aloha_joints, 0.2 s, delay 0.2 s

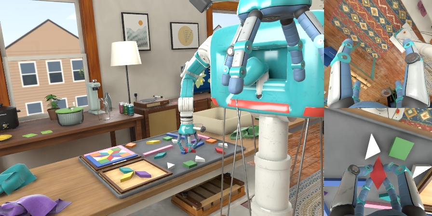R joints -44 66 -21 138 29 -67 76, 40 -388 64, 0 0 -100, 84 -55 0, 31, tips 0 -22 123, 23 0 123, 0 23 123, -22 0 123. L joints 86 55 -62 75 -85 105 -52, 497 292 448, 1 1 -100, -1 -100 -1, 126, tips 0 73 123, 73 0 123, 0 -73 123, -73 0 123. Torso joints 589. Base. Camera 804 466 479, -58 -79 -18, -80 60 -7
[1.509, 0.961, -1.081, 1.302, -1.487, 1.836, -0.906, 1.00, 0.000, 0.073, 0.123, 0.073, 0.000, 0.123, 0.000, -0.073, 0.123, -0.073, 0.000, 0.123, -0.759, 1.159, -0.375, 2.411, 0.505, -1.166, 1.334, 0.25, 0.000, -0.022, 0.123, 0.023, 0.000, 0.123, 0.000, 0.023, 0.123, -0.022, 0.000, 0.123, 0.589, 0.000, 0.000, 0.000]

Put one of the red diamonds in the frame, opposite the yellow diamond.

[1.510, 0.960, -1.081, 1.300, -1.488, 1.836, -0.906, 1.00, 0.000, 0.073, 0.123, 0.073, 0.000, 0.123, 0.000, -0.073, 0.123, -0.073, 0.000, 0.123, -0.536, 1.042, -0.225, 2.251, 0.742, -1.342, 1.654, 0.13, 0.000, -0.012, 0.119, 0.008, 0.000, 0.118, 0.000, 0.008, 0.118, -0.009, 0.000, 0.118, 0.589, 0.000, 0.000, 0.000]
